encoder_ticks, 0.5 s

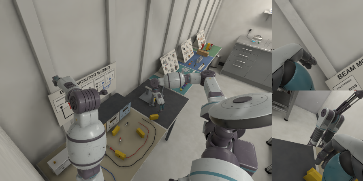R joints 75 82 -80 106 115 -91 -120, 422 -471 110, 4 3 -100, -77 64 -1, 52, tips 21 21 153, 30 94 154, 5 94 154. L joints 77 25 -17 107 38 -91 17, 765 164 610, 51 -16 -85, -81 25 -53, 119, tips 21 14 152, 30 -130 154, 6 -130 154. Torso joints 553. Base. Camera 269 527 1113, 28 -72 -64, -90 -43 9
2897,2977,1136,3250,3362,1011,681,52,21,21,153,30,94,154,5,94,154,2922,2327,1859,3268,2481,1011,2242,119,21,14,152,30,-130,154,6,-130,154,553,0,0,2048

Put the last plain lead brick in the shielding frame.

2865,2968,1138,3280,3381,1124,794,52,22,21,153,30,93,154,5,94,154,2922,2327,1859,3269,2481,1011,2242,119,21,13,152,30,-130,154,6,-130,154,553,0,0,2048
